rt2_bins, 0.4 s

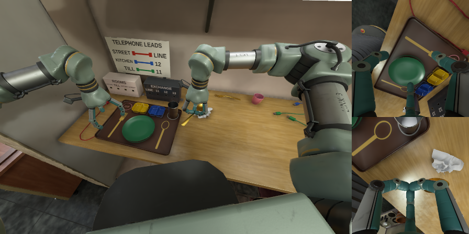R 464 -153 926, 0 0 -100, 14 -99 0, 2, tips 0 -10 132, 6 2 132, -9 5 132. L 496 238 931, 0 0 -100, 77 63 0, 101, tips 0 59 147, 51 -30 147, -51 -29 147. Base. Head -9 49. Camera 104 -10 1327, 65 -10 -75, -15 -99 0

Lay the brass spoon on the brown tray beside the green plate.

0 128 128 128 128 128 128 255 128 128 128 128 128 128 128 128 128 128 128 128 128 128 128 73 128 128 128 128 128 128 128 128 128 121 110 159 128 128
